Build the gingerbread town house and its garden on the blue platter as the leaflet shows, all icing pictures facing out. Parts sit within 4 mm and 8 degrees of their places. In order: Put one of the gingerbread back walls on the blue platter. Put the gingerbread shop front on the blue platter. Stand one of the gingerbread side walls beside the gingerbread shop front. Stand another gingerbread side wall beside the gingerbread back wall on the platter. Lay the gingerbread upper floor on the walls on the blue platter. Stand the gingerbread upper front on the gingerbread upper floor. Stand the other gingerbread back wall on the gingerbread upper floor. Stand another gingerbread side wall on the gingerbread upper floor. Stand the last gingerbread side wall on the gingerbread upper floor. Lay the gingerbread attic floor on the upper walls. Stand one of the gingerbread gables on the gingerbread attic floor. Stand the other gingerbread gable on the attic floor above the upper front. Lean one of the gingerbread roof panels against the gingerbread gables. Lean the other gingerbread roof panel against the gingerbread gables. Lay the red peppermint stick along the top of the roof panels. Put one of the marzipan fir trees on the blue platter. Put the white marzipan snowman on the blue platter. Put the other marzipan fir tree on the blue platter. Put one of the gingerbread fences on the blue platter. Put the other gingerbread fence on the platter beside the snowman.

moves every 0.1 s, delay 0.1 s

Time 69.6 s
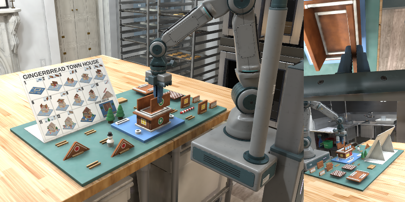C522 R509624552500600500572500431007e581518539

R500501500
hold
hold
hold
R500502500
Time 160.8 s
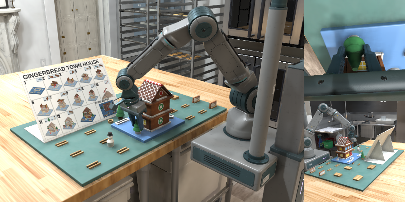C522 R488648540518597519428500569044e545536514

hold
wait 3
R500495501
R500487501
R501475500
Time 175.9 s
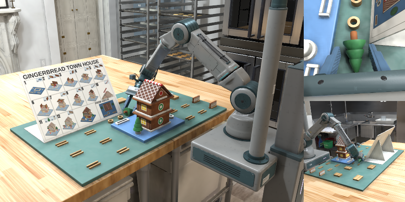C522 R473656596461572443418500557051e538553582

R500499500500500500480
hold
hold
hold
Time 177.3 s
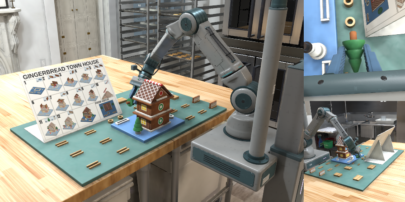C522 R480644602458583465437501578033e548537568

R531501516511535478500
R532501513508536477500
R532500509505536476500
R532499505502536476500e477510466
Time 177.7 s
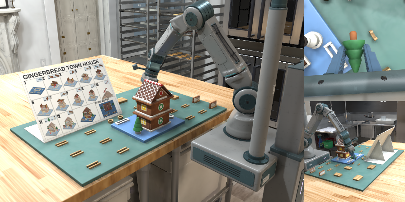C522 R493644608476597495485501599033e546534552

R531500500499536475500
R530500496495536475500
R529499492492536476500
R528498488489536478500
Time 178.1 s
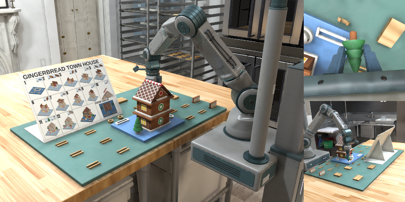C522 R506643608510599495538501593033e535541544

R525497482486536480500e479522509
R523496479483536482500e483521515
R520496476481536484500e488517521
R518496474479536487500e494512524
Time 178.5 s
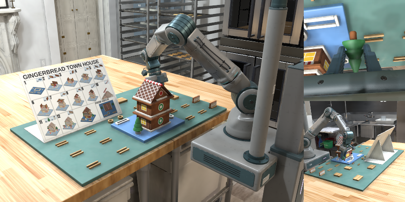C522 R517642600526589464580500560033e528549550

R516495471477536490500e499507524
R513495469476536493500e502504523
R510494468476535497500
R507494470478532500500e516491524
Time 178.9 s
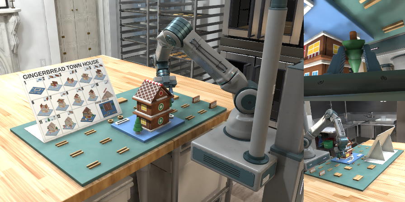C522 R523640587508569428599500510033e530550559

R505497476483525501500e516491521
R503501483488517501500
R501505490493509501500
R500506496
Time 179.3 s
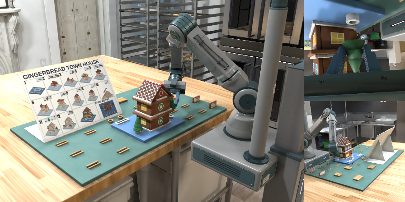C522 R525639578481551416597499478033e534548565

R500505500
hold
hold
hold
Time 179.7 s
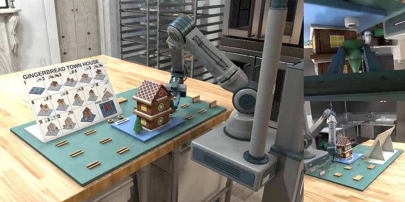C522 R525641578480550416597499477033e533549566

hold
R500502501499500501500
R501505501
R501506501499501500500
R500505500
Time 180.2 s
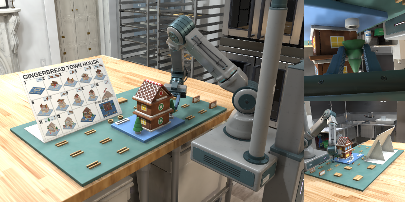C522 R525642578480549415597500477033e532550567

R500505500500500500500
R500506500
R500507500
R500508500
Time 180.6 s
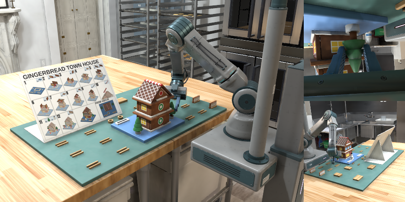C522 R525645578479549415597500476033e531552568

R500506500
hold
hold
R500501500500500500510
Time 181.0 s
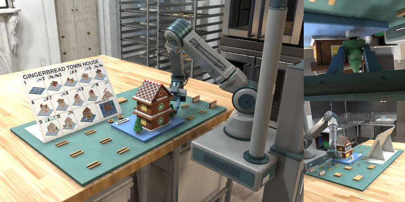C522 R525647578479549415597500476033e531553569

hold
R500500500
hold
hold
hold
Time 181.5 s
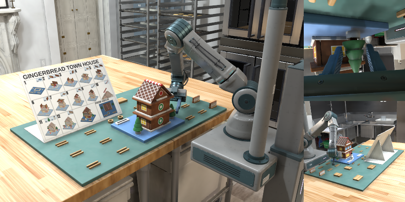C522 R525647578479549415597500476043e531553569

R500494500
R500487500
R501475500e518478495
R501465500e527470493
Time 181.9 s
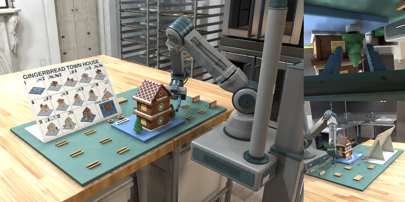C522 R525641578479549415597500476043e534548568

R502458501e527470488
R503457503501501500500
R510466508504503499500
R520478515507505498500
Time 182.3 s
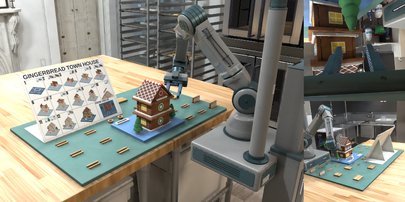C522 R527624579478552417597500474043e546536562

R532495524510508496500
R540509530512511495479e515492505
R546517534514512494500e510496508
R548519536515512493500e509498510
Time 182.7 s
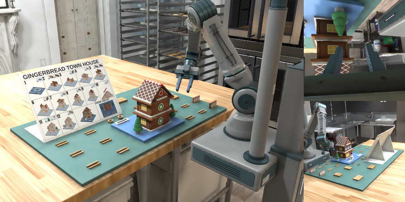C522 R543626592470567432592500460022e553532564

R549519536515512492500e507500512
R549519536514513492500e505502514
R549519537514513491500e503505516
R549519536514512490500e502507517
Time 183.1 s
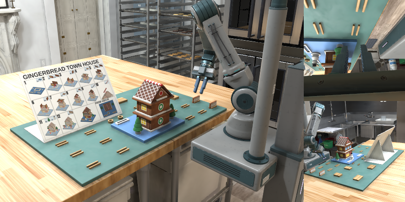C522 R564634607468582453582500443022e556533570

R545518533512511490500e500508517
R539516529510510491500e499509517
R529515521508507493500e498508515
R517514513505504496500e497507512
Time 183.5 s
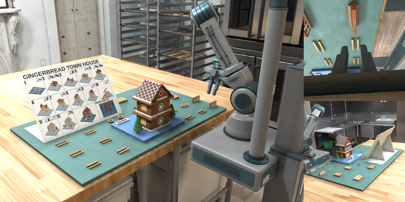C522 R580641619473592471573500432022e556536578

R508512505
R502509502501500499500
R500505500
hold
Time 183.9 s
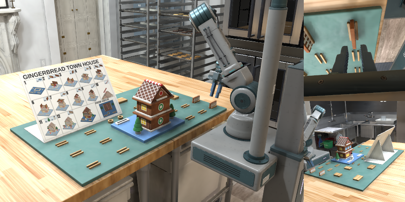C522 R582645621474593473572500431022e555538580

R500501500
hold
hold
hold
R500504500
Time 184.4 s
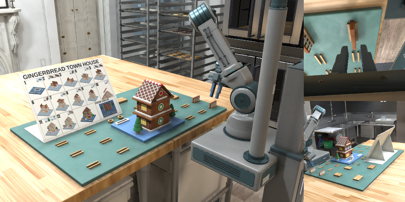C522 R582645621474593473572500431022e555539581

R500510501
R500516501
R500518500
R500517500
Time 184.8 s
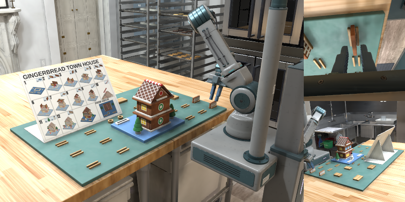C522 R582651621474593473572500431022e554542584

R500513500
R500507500
R500502500
hold
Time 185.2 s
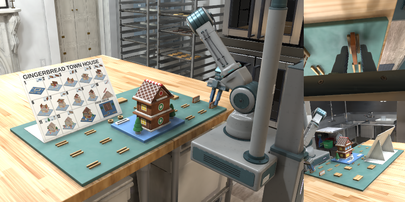C522 R582655621474593473572500431022e554544587

R500500500500500500486
hold
hold
hold
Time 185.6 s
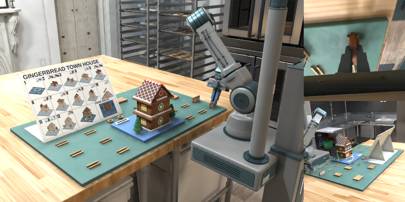C522 R582655621474593473572500431007e554544587

hold
hold
R500494500
R499486500
R492474500500495500500e499488480
